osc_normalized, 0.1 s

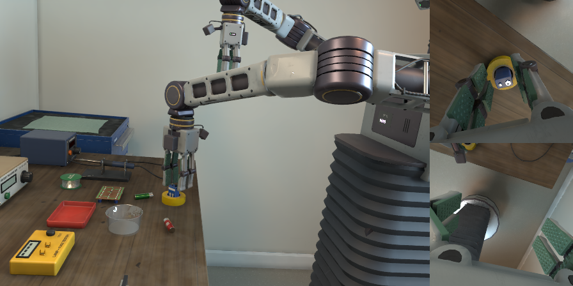R 562 -168 339, 0 0 -100, 0 -100 0, 112. L 685 -5 57, -1 0 -100, -76 65 0, 39. Camera 695 908 389, -11 -97 -23, -99 8 10

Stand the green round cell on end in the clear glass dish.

[0.000, 0.000, 0.000, 0.000, 0.000, 0.000, -1.00, 0.034, -0.001, 0.078, 0.005, -0.019, -0.041, 0.31]
